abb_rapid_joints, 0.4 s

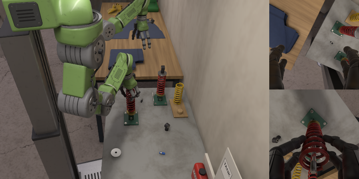R joints -57 -23 58 64 31 -110 -28, 317 133 192, 15 8 -99, -51 86 -1, 34, tips 19 -24 145, 18 26 146, -18 22 145, -18 -22 145. L joints 32 -6 87 29 125 142 -164, 465 440 359, 0 0 -100, 23 -97 0, 126, tips 18 74 147, 18 -74 147, -18 -74 147, -18 74 147. Torso joints 835. Base. Camera 71 -832 1038, 21 75 -63, 96 -26 1
T_ROB_R: MoveAbsJ [-57.3,-23.0,57.7,64.3,30.7,-109.7,-28.2], vmax, fine, tool0;
T_ROB_R: g_MoveTo 33.9;
T_ROB_R: Set_thumb [19.1,-24.3,145.3];
T_ROB_R: Set_index [18.4,25.6,145.8];
T_ROB_R: Set_middle [-18.4,22.1,145.1];
T_ROB_R: Set_ring [-18.4,-22.2,145.2];
T_ROB_L: MoveAbsJ [32.2,-6.4,86.9,29.4,124.7,141.8,-164.4], vmax, fine, tool0;
T_ROB_L: g_MoveTo 126.1;
T_ROB_L: Set_thumb [18.4,74.0,146.6];
T_ROB_L: Set_index [18.4,-74.1,146.5];
T_ROB_L: Set_middle [-18.4,-74.0,146.5];
T_ROB_L: Set_ring [-18.4,74.1,146.5];
Set_torso [834.8];
Set_base [0.0,0.0,0.0];

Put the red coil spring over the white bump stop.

T_ROB_R: MoveAbsJ [-57.3,-22.6,55.9,63.8,29.4,-107.0,-29.4], vmax, fine, tool0;
T_ROB_R: g_MoveTo 19.1;
T_ROB_R: Set_thumb [18.1,1.3,133.6];
T_ROB_R: Set_index [22.4,-14.4,124.8];
T_ROB_R: Set_middle [-14.4,-10.9,129.1];
T_ROB_R: Set_ring [-14.4,11.8,128.2];
Set_base [-0.1,0.3,0.0];
